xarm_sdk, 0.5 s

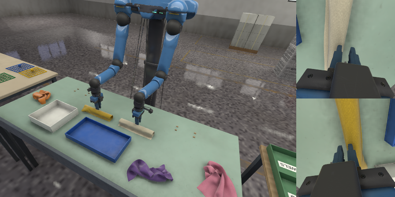R 522 -182 53, 1 0 -100, 100 0 1, 14. L 507 178 53, 0 0 -100, -100 0 0, 20. Base. Camera 1198 520 824, -75 -31 -58, -42 90 8
right.set_servo_cartesian([521.9, -182.2, 53.0, 179.6, -0.2, 90.0])
right.set_gripper_position(125)
left.set_servo_cartesian([506.6, 178.0, 53.0, -179.9, 0.1, -89.9])
left.set_gripper_position(185)
base.move(0.0, 0.0, 0.0)

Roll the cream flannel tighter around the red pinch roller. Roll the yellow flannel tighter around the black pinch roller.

right.set_servo_cartesian([539.3, -182.9, 52.3, 179.7, -0.2, 89.9])
right.set_gripper_position(126)
left.set_servo_cartesian([528.9, 178.4, 52.5, -180.1, 0.1, -89.9])
left.set_gripper_position(186)
